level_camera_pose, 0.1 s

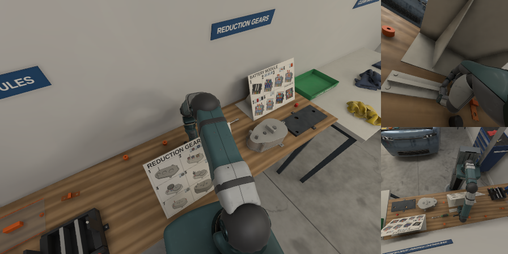R 33 840 543, 10 99 -1, 12 -2 -99, 0, tips 18 34 107, 19 54 108, 7 44 67. Base. Head -17 50. Camera 853, 0 76 64, 100 0 0
R508710386510599499512498401000t500500500i500500500m500500500 B500500500 E500500

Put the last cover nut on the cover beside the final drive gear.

R509704386511599500510499400000t500506497i501494497m500500497
